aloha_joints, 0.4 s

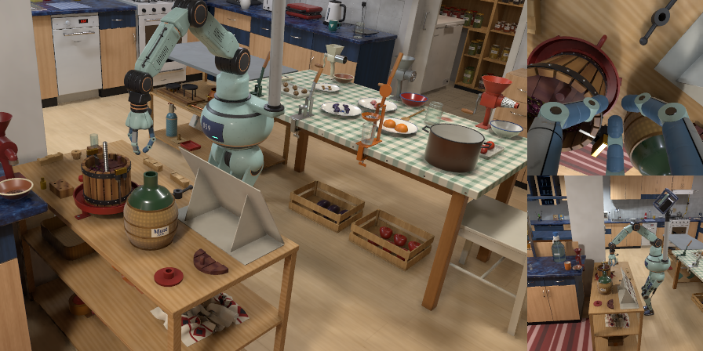R joints -14 44 85 -1 47 -80, 561 143 239, 1 0 -100, -9 100 0, 18, tips 0 -18 146, 15 8 146, -15 9 146. Torso joints 321. Base. Camera 1514 1630 1021, -66 -60 -44, -70 71 8
[-0.250, 0.760, 1.479, -0.025, 0.826, -1.396, 0.13, 0.000, -0.018, 0.146, 0.015, 0.008, 0.146, -0.015, 0.009, 0.146, 0.321, 0.000, 0.000, 0.000]

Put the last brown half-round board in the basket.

[-0.249, 0.761, 1.477, -0.025, 0.827, -1.396, 0.13, 0.000, -0.017, 0.146, 0.015, 0.008, 0.147, -0.015, 0.009, 0.146, 0.321, -0.001, 0.063, 0.004]
